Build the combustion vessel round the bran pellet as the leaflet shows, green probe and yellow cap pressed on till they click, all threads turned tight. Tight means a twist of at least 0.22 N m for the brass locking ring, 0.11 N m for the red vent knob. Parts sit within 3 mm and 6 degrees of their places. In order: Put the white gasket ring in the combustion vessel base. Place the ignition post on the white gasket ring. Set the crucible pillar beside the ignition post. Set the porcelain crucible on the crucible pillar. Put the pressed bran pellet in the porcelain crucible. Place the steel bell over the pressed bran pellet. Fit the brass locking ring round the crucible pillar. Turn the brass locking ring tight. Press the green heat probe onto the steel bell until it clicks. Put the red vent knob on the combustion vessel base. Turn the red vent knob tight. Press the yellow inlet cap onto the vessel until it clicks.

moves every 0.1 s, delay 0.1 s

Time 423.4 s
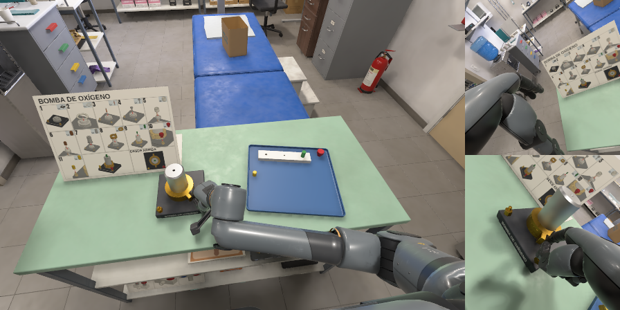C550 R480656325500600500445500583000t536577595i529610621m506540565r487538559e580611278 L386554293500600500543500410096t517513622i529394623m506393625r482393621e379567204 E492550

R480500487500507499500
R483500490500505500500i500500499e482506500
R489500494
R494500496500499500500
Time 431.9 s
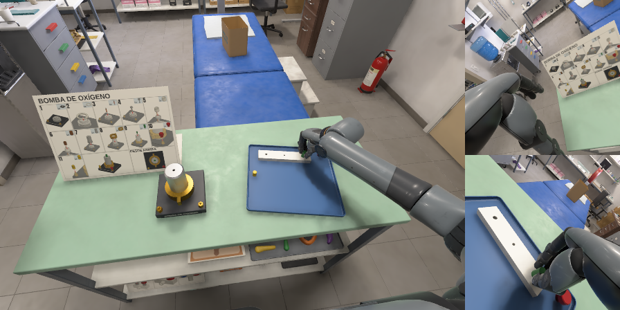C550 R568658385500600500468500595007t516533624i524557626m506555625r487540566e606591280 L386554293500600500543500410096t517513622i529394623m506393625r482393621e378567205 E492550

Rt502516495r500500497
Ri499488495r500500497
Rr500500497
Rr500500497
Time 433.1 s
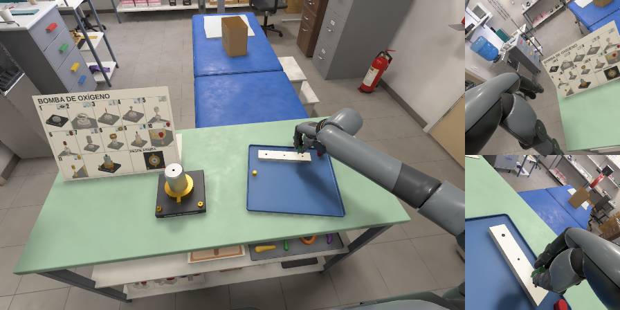C550 R559647381501600500463500593006t516534624i524557626m506555624r487542557e608587279 L386554293500600500543500410096t517513622i529394623m506393625r482393621e378567205 E492550

R449484483500491500500t503519493i499486495m500493496
R450483483500491500500t503521492i499485494m500492496
R450484483500491499500
R450484482500491499500
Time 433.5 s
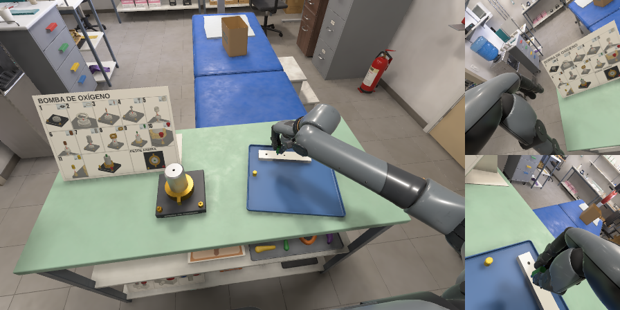C550 R537639374501600501451500587005t516534624i524556626m506555624r486543557e606589282 L386554293500600500543500410096t517513622i529394623m506393625r482393621e378567205 E492550

R450484482499492500500t503515496i499488496m500495498
R450484483499492500500t503517494i499487495m500494497
R450484483500491500500t503515495i499488495m500495497
R450483483500491500500t503516495i499488496
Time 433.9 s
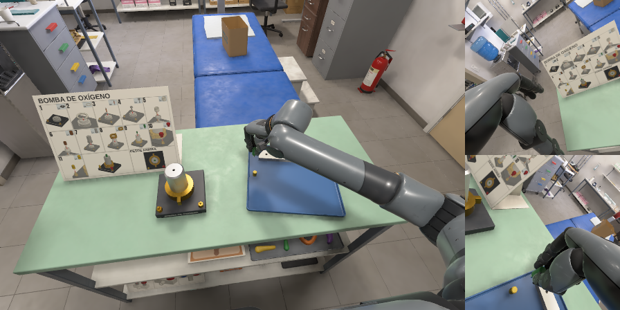C550 R515632366502600501440501580006t516533624i524556626m506555624r486543557e599591288 L386554293500600500543500410096t517513622i529394623m506393625r482393621e378567205 E492550

R450483482500492500500m500495498
R449484482500492500500
R450484483500491500500
R450484483500491500500e470496521
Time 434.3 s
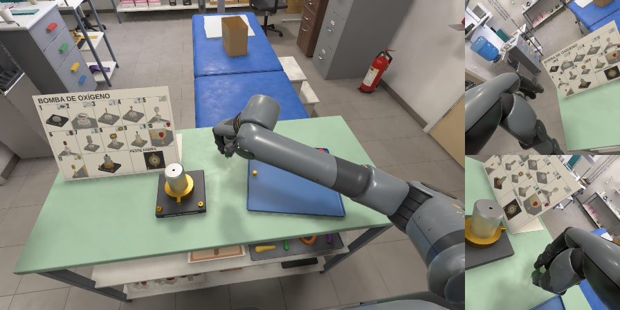C550 R493625358502600501430501572006t517533624i524556626m506555624r486543557e588593295 L386554293500600500543500410096t517513622i529394623m506393625r482393621e378567205 E492550

R450484482500492499500
R451484483500492499500
R452485483500491500500
R455488484500491500500
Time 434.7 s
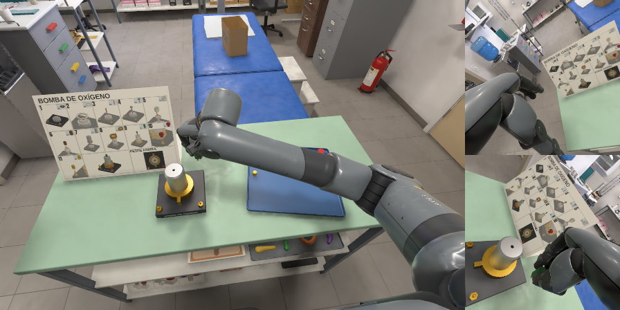C550 R472618350503600502422502562006t517533624i524556626m506555624r486543557e574591304 L386554293500600500543500410096t517513622i529394623m506393625r482393621e378566205 E492550

R463496487500493500500
R473504490500496500500
R486510495i499488495
R496513499
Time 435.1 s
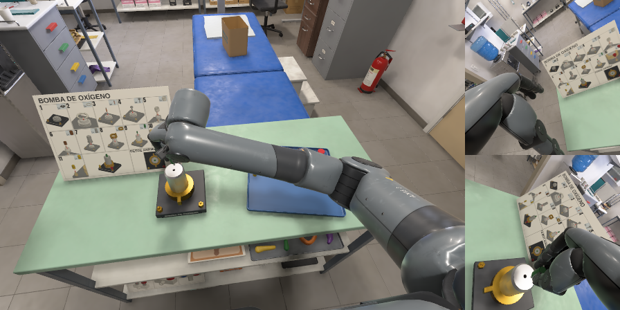C550 R457617345504600502417502555006t517533624i524556626m506555624r486543557e561590308 L386554293500600500543500410096t517513622i529394623m506393625r482393621e379566205 E492550

R500509500500500501500
Rm500496498
hold
hold
R501503500499500501500
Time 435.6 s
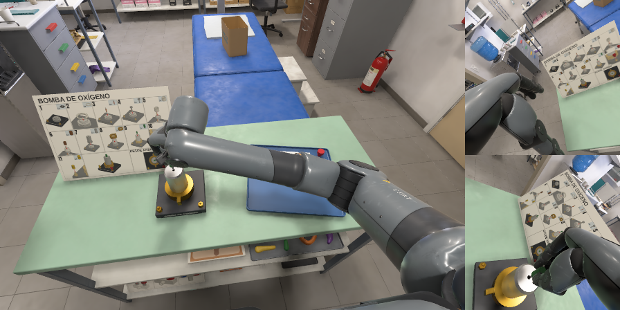C550 R457621345503600502417502555006t517533624i524556626m506555624r486543557e560591307 L386554293500600500543500410096t517513622i529394623m506393625r482393621e378567205 E492550

R502505500498500502500
R502505500
R500503500
R499502500
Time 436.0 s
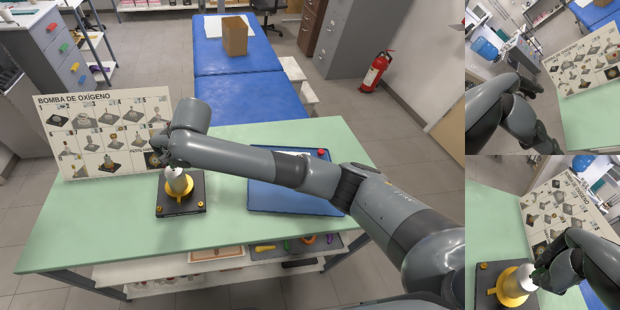C550 R457622345502600500417501555006t517533624i524556626m506555624r486543557e561592306 L386554293500600500543500410096t517513622i529394623m506393625r482393621e378567205 E492550

R499502500
R500503500
R501504500
R501505500
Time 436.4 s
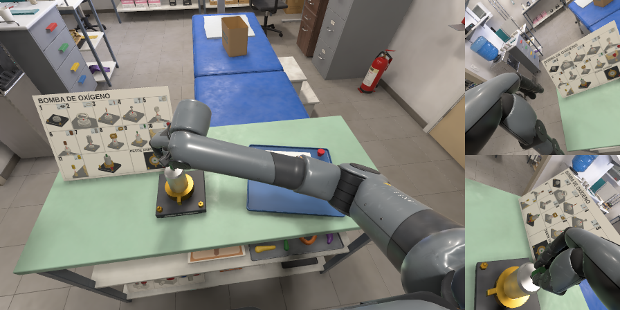C550 R457623345502600500417501555006t517533624i524556626m506555624r486543557e561593306 L386554293500600500543500410096t517513622i529394623m506393625r482393621e379567205 E492550

R501506500
Rt503518494i499487495m500495497
Rt503520493i499486495m500494497
Rt504522492i499485494m500493497
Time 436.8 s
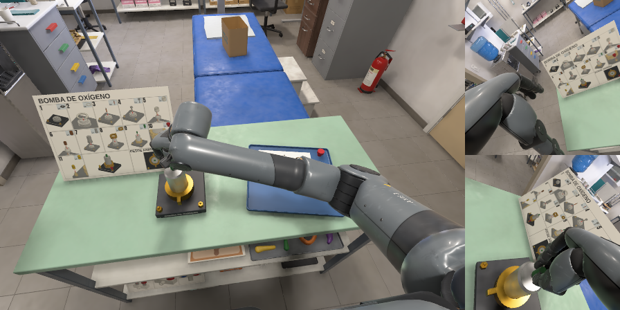C550 R457624345501600500416501555006t517533624i524556626m506554624r486543557e561593306 L386554293500600500543500410096t517513622i529394623m506393625r482393621e378567205 E492550

hold
Rt504525491i499483493m500491496
R500505500t505532486i498479491m500488494
R500507500m500488493
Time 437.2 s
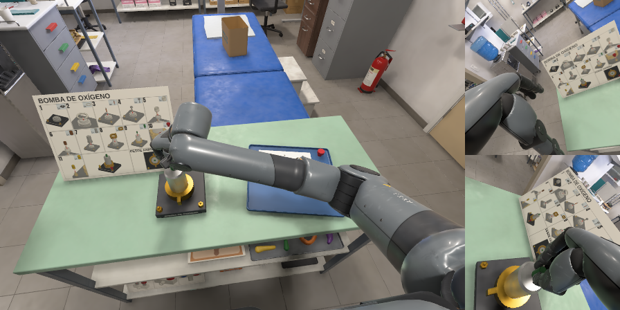C550 R457625345501600500416501555005t517534624i524556626m506554624r486543557e561593305 L386554293500600500543500410096t517513622i529394623m506393625r482393621e378567205 E492550

R501509499t505532485
R501512500499500500500
R501514500i498478490
R501515500
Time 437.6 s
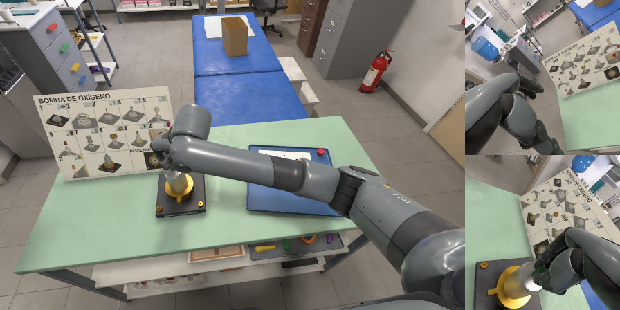C550 R456626346501600501416500555004t516535623i524556626m506555624r486543557e561594306 L386554293500600500543500410096t517513622i529394623m506393625r482393621e378567205 E492550

R501512500t504532486i498479491m500486493
hold
hold
R501508500
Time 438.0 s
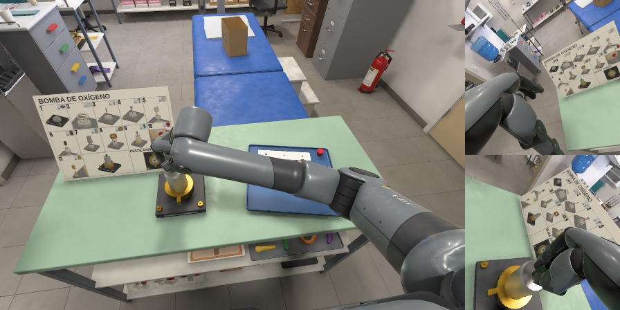C550 R456627346500600501416500555004t516535623i524556626m506554624r486543557e561594305 L386554293500600500543500410096t517513622i529394623m506393625r482393621e378567205 E492550

R501504500
R501500500
R501497500
R500497500
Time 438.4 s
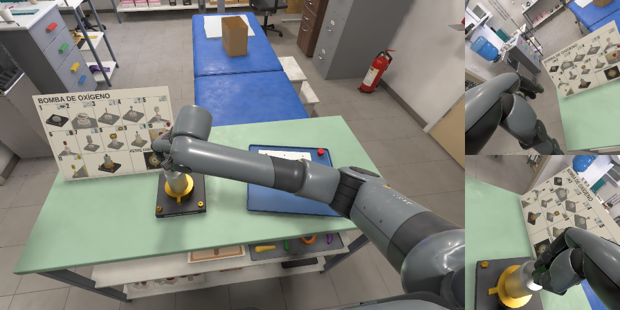C550 R457626345501600500416501555004t516535623i524557626m506555624r486543557e561594305 L386554293500600500543500410096t517513622i529394623m506393625r482393621e379567205 E492550

Rt504525490i499482493m500489494r500500499
R500497499t504526489
Rt504529488i498480492m500487493
Rt503523491i499484494m500489494
Rt501508498i500495498m500496498
Rt500499500i500501500m500501500
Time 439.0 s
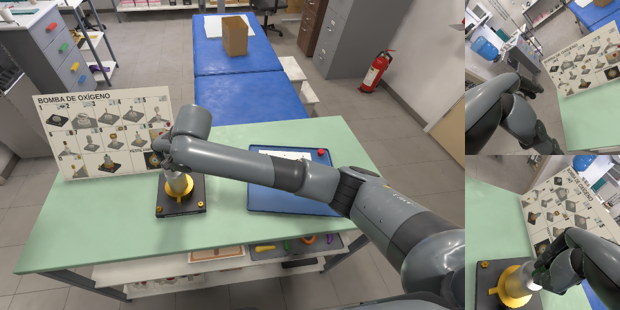C551 R457626345501600500416501555005t516535624i524557626m506555624r486543556e561594305 L386554293500600500543500410096t517513622i529394623m506393625r482393621e379566204 E492550

Rt500499500i500502500m500502500
Rt500499500i500502500m500502500
Rt500499500i500502500m500502500
Rt500496499i501506499m500506499r500499502
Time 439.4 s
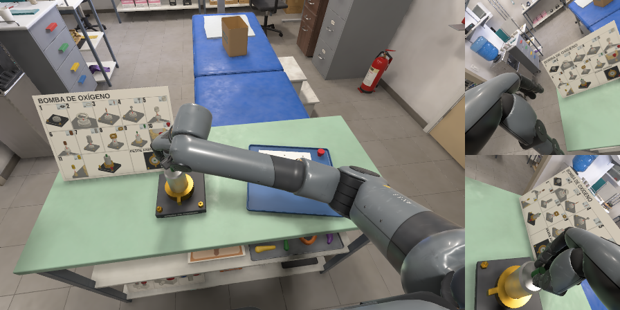C550 R457626345501600500416501555010t516532624i525559626m506557625r486543556e561594305 L386554293500600500543500410096t517513622i529394623m506393625r482393621e378567205 E492550

Rt501491499i501512499m500512499r500499505
Rt501493500i501508499m500509500r500500506
Rt501497500i500504499r500499505
Rt500501500i500499499r500499505
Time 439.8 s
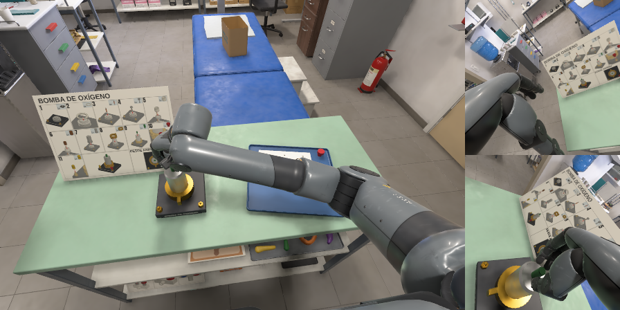C550 R457625345501600500416501555026t517525623i525569625m506567624r487542560e561593305 L386554293500600500543500410096t517513622i529394623m506393625r482393621e379567205 E492550

Rr500499504
Rm500499500r500499503
hold
Rr500500501
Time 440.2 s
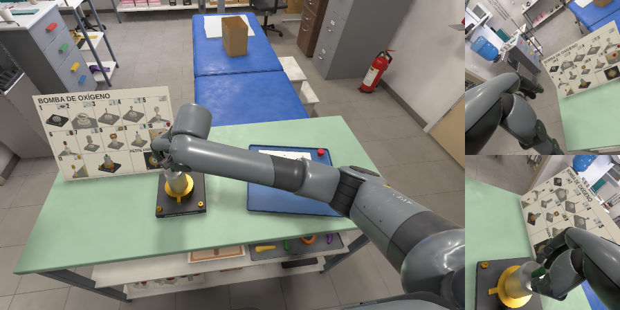C550 R457626345501600500416501555025t517526623i525568624m506568624r487540566e561593305 L386554293500600500543500410096t517513622i529394623m506393625r482393621e378567205 E492550

R501499500r500500501
R501493500
R500486500
R500486500
R500490500
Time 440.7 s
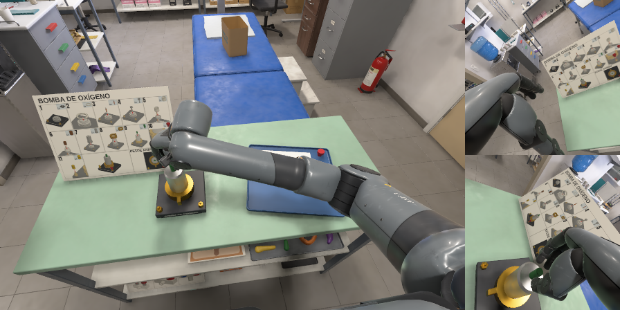C550 R457623345501600500416501555025t517526623i525568624m506567624r487540567e561593306 L386554293500600500543500410096t517513622i529394623m506393625r482393621e378567205 E492550

R500495500
hold
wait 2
Rt500496501i500505502m500497498
Rt500484502i502518503m500485486
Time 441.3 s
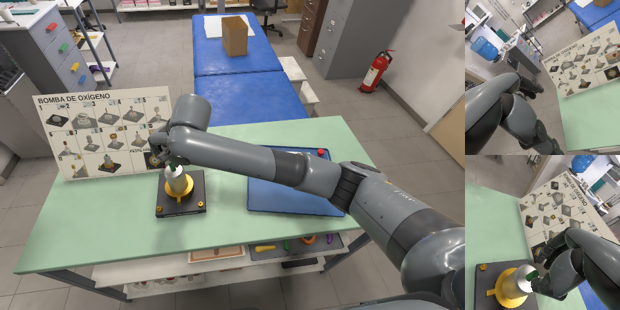C550 R457620345501600500416501555025t517526623i525568624m506567624r487540567e561592306 L386554293500600500543500410096t517513622i529394623m506393625r482393621e378567205 E492550

Rt500472501i503529501m500479470
Rt501469499i503529498m500482460
Rt500476496i502520496m500492467
Rt500487497m500497484
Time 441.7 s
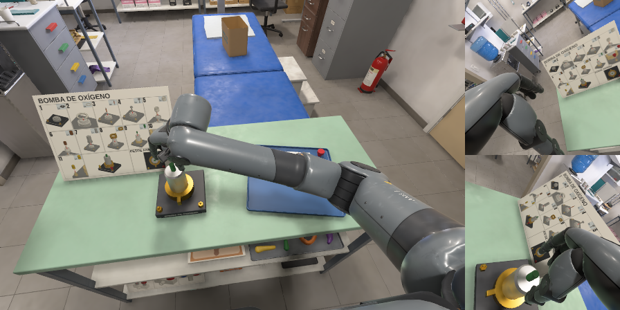C550 R457620345501600500416501555054t517500625i528596626m506546594r487540567e561592306 L386554293500600500543500410096t517513622i529394623m506393625r482393621e378567205 E492550

Rm500499494
Rm500500497
hold
hold
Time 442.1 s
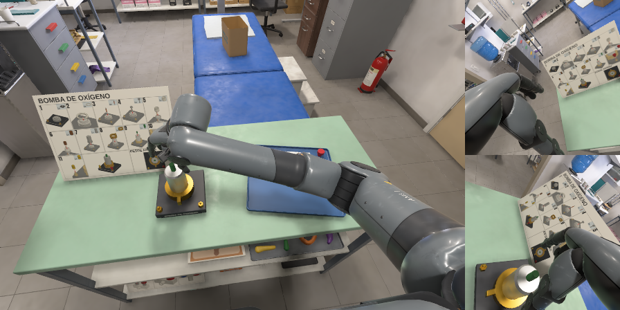C550 R457620345501600500416501555070t517488622i529605623m506543576r487540567e561592306 L386554293500600500543500410096t517513622i529394623m506393625r482393621e378567205 E492550

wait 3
R514503505t500502501i499493502
R528506510500501500500t500507502i499487502
R540508514t500512501i498484501e533499493
R548509517500502500500t500513501i499489500
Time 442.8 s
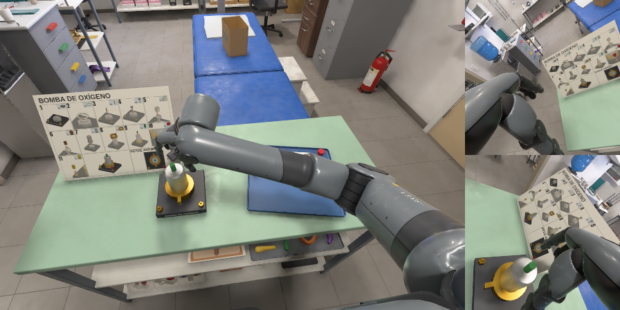C550 R463621347501600500417501555065t517490623i528599625m506544575r487540567e566592305 L386554293500600500543500410096t517513622i529394623m506393625r482393621e379567205 E492550

R550510519i499490499
R549511518500501500500i499489500
R549510518500502500500t500504498i499488500
R549510518t500509499i500495500
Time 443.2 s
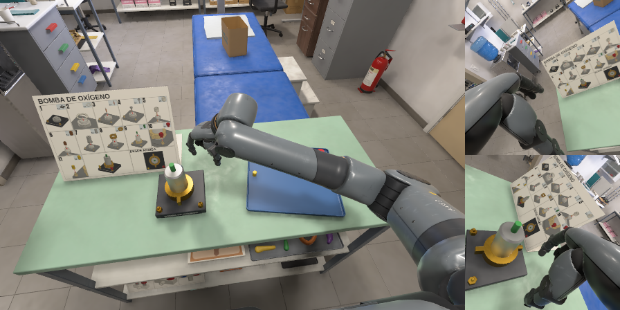C550 R483626355501600500418501557044t517503624i527583625m506544575r487540567e582592300 L386554293500600500543500410096t517513622i529394623m506393625r482393621e378567204 E492550

R550510518500502500500t500511500i500496500
R550511518t500511500
R550511518500502500500t500505500i499492499m500500499r500500499
R550510518t500498500i500499500r500500499
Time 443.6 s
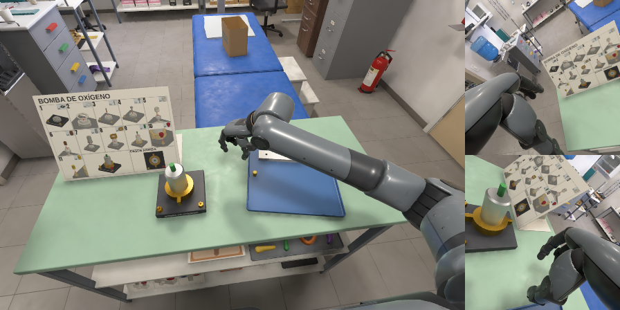C550 R505630363501600500419500559030t517514624i526576625m506544575r487540567e595589294 L386554293500600500543500410096t517513622i529394623m506393625r482393621e378567205 E492550

R549510518500501500500t500502500r500500501
R549510518500502500500t501508499i500494499r500500499
R550510518500502500500t501519497i499484496m500500497r500500497
R550511518500502500500t500501500i500501500m500500501r500500501
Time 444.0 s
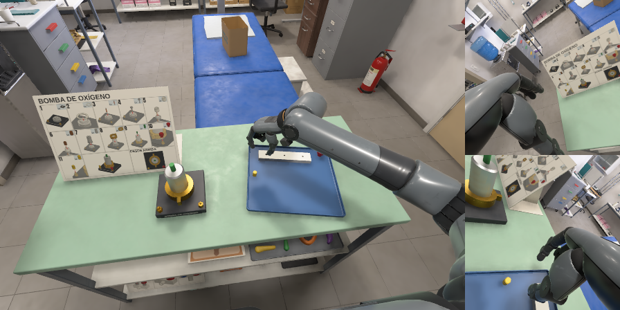C550 R527635371500600500421500561025t517517623i526573625m506544574r487540567e603585289 L386554293500600500543500410096t517513622i529394623m506393625r482393621e379567205 E492550

R550510518i501509502m500500501r500500502
R549510518500502500500r500500502
R549510518
R549510518500502500500i500501500
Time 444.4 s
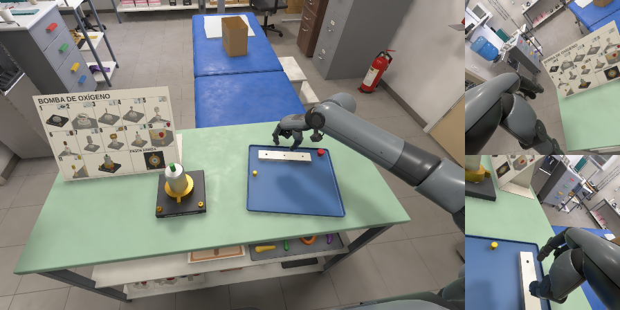C550 R549640379500600500423500563023t517519623i526574625m506544575r487540567e608582286 L386554293500600500543500410096t517513622i529394623m506393625r482393621e378567205 E492550

R549510518t500499500
R549510518500501499500e497495507
R548511517500502499500
R546510516
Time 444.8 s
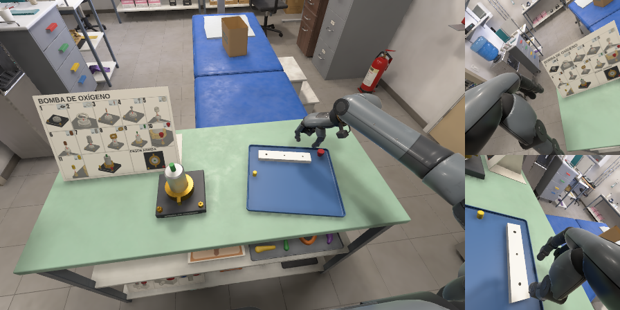C550 R570644387500600500424500565025t517518623i526575625m506544575r487540567e607580288 L386554293500600500543500410096t517513622i529394623m506393625r482393621e378567205 E492550

R539511514500502500500
R531510512
R519511507
R508511503
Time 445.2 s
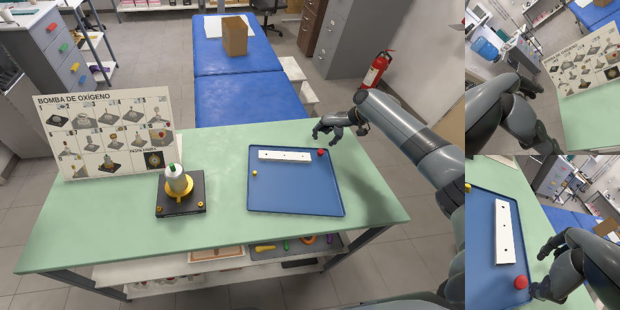C550 R587649394500600500426500567025t517518623i526575625m506544575r487540567e602580294 L386554293500600500543500410096t517513622i529394623m506393625r482393621e378567205 E492550

R503507500
R501502500
hold
hold
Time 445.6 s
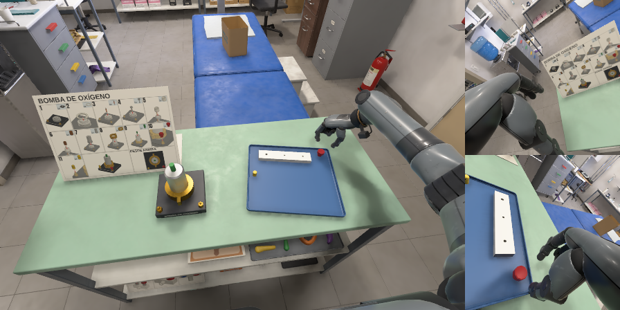C550 R590652394500600500426500567025t517518623i526575625m506544575r487540567e599581296 L386554293500600500543500410096t517513622i529394623m506393625r482393621e378567205 E492550

R496507495
R493515490
R494518490
R496517494
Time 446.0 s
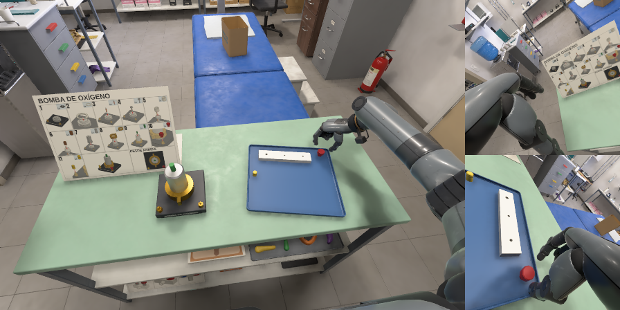C550 R588656392500600500426500567025t517518623i526575625m506544575r487540567e600582294 L386554293500600500543500410096t517513622i529394623m506393625r482393621e378567205 E492550

R498514497
R499510499
R500505500
hold
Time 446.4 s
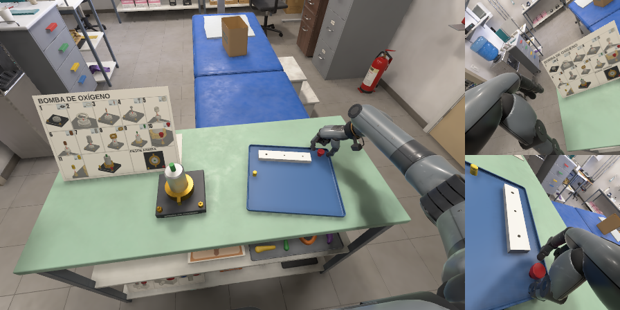C551 R587662390500600500426500567025t517518623i526575625m506544575r487540567e599585293 L386554293500600500543500410096t517513622i529394623m506393625r482393621e378567204 E492550

R500500500
Rt500503500i500496500
Rt500505500i500494500
Ri500494500
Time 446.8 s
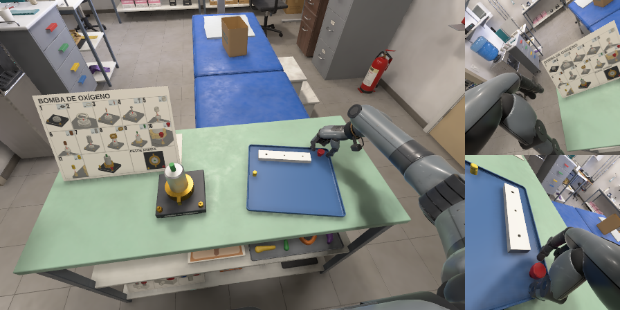C550 R587662391500600500426500567023t517519623i526573625m506544575r487540567e599585294 L386554293500600500543500410096t517513622i529394623m506393625r482393621e378567205 E492550

Rt500504500i500494500
Rt500504500i500494500
Ri500494500
Rt500504500i500494500
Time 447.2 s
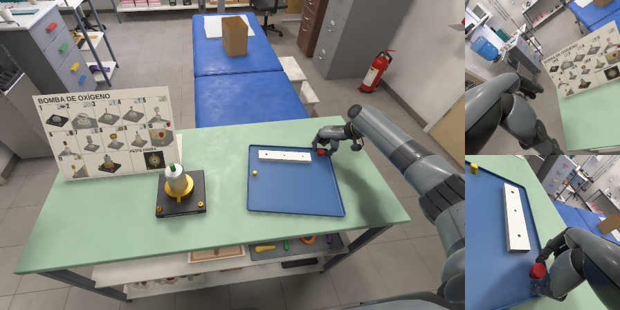C550 R587662391500600500426500567014t517524623i525565625m506544575r487540567e599585293 L386554293500600500543500410096t517513622i529394623m506393625r482393621e378567205 E492550

Rt500499500i500498499
Rt500506499i499493498m500500499r500500499
Rt501512497i499488496m500500497r500500497
Rt502517496i499485495
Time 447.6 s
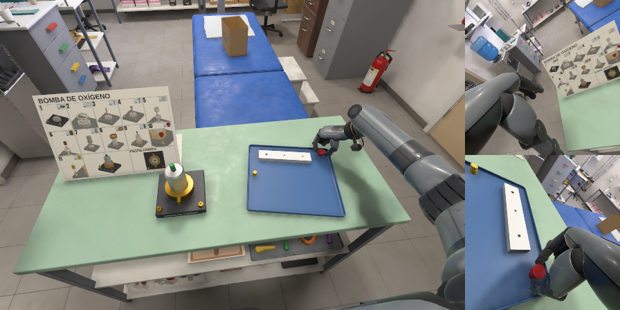C550 R587662391500600500426500567012t516525624i525562625m506544574r487540566e599585293 L386554293500600500543500410096t517513622i529394623m506393625r482393621e378567205 E492550

Rm500500497r500500497
Rt503516496i499485494m500500497r500500497
Rm500500497r500500497
Rm500500497r500500497
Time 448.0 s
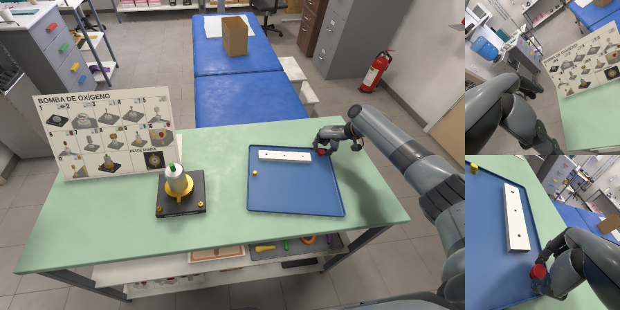C550 R587662391500600500426500567010t515526623i525561625m506544570r487540562e599585293 L386554293500600500543500410096t517513622i529394623m506393625r482393621e378567205 E492550

R500497500
R500486499t504516496i499485495m500500497r500500497
R497476498
R481476490e520491484
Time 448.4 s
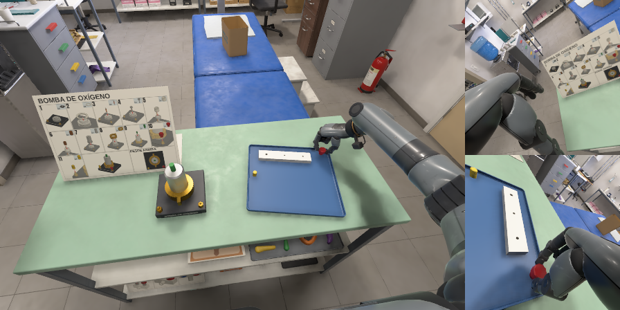C551 R587658390500600500426500567010t515526623i525562625m506544567r487540559e600584292 L386554293500600500543500410096t517513622i529394623m506393625r482393621e378567204 E492550

R464482481m500501498r500501499e522493479
R454489476e518497479
R452494476e512500483
R452496476500500501500m500500499r500501499e508501487
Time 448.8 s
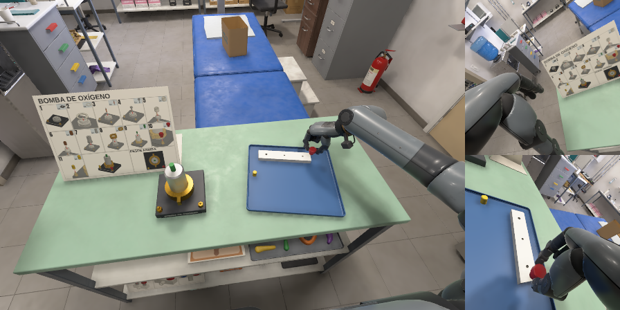C550 R571651382501600500426500567011t516526623i525562625m506545564r487541558e609582285 L386554293500600500543500410096t517513622i529394623m506393625r482393621e378567205 E492550

R452497476
R452497476
R452496476
R452497475
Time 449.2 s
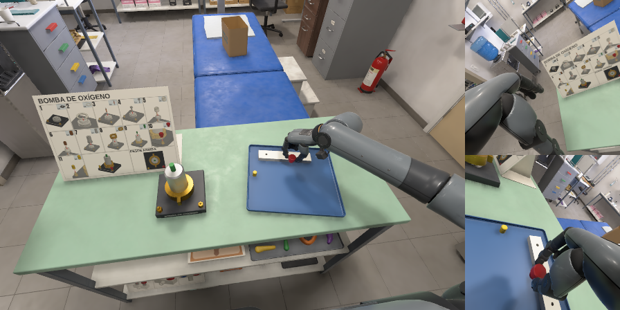C550 R550649372500600500426500567011t516526623i525562625m506545564r487542557e611583280 L386554293500600500543500410096t517513622i529394623m506393625r482393621e378567205 E492550

R452497476
R452496476
R453496476
R453497475500501501500
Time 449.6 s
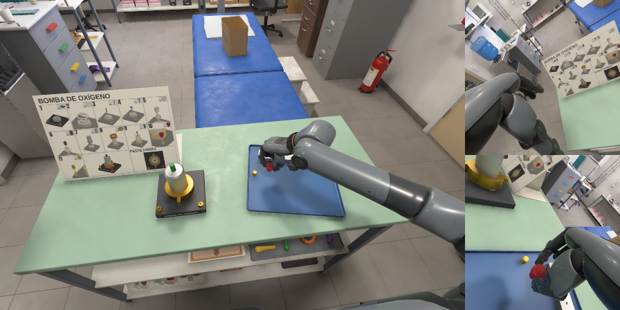C550 R529648361500600500426500567011t516526623i525562625m506545564r487542557e608589279 L386554293500600500543500410096t517513622i529394623m506393625r482393621e378567205 E492550

R452497476
R452497476
R452496476t505516496r500501500
R452496476
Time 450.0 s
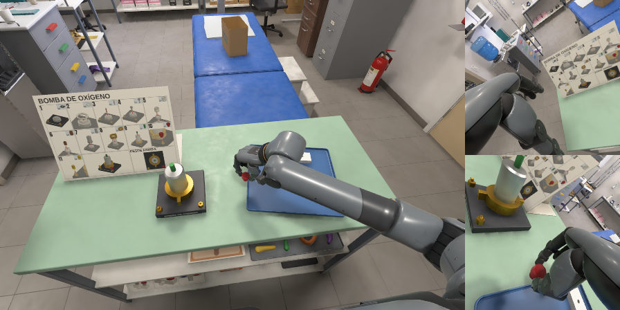C550 R509646350499600500427499568011t516526623i525562625m506545564r487542557e600597279 L386554293500600500543500410096t517513622i529394623m506393625r482393621e378567205 E492550

R453496476
R454497476
R455498477
R461499480
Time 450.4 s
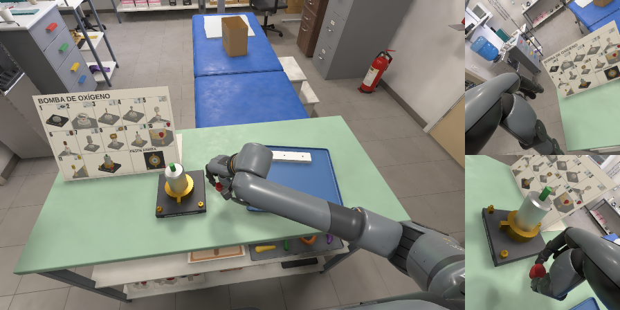C550 R488645339499600500427499568011t517526623i525562625m506545564r486543557e588605281 L386554293500600500543500410096t517513622i529394623m506393625r482393621e378567205 E492550

R469501484
R481506490
R492510495
hold
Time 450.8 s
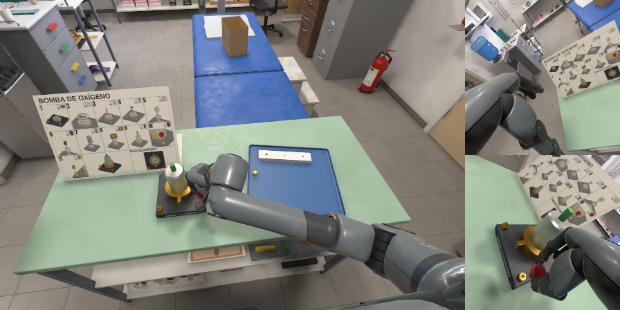C550 R477646334499600501427499568011t517526623i525562625m506545564r486543557e578610282 L386554293500600500543500410096t517513622i529394623m506393625r482393621e379567205 E492550

R500502500
hold
hold
R499503499
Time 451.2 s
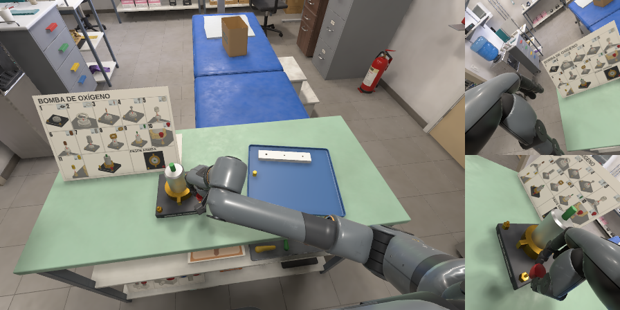C550 R476647333499600500427499568011t517526623i525562625m506545564r486543557e577610282 L386554293500600500543500410096t517513622i529394623m506393625r482393621e378567205 E492550

R498505498
R498506498
R498506498
R499505499
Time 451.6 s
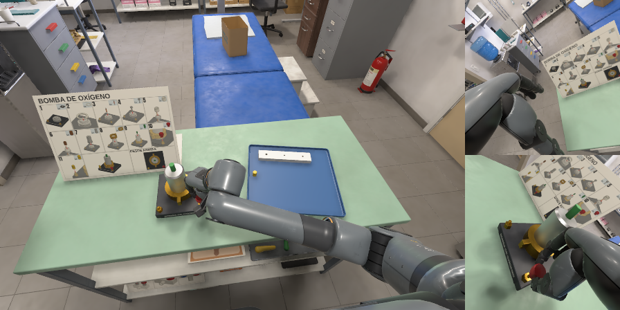C550 R476650333499600500426499568011t517526623i525562625m506545564r486543557e577611281 L386554293500600500543500410096t517513622i529394623m506393625r482393621e378567205 E492550

R500503500500501500500
R500503500
R500503500
R500504500
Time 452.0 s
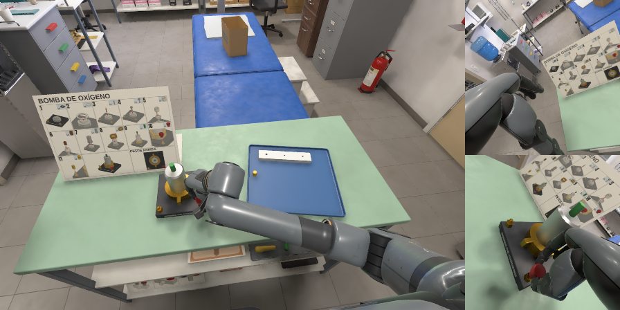C550 R475651333499600500427499568011t517526623i525562625m506545564r486543557e576611280 L386554293500600500543500410096t517513622i529394623m506393625r482393621e379567205 E492550

R500504500
hold
hold
hold
R501503500500516500500
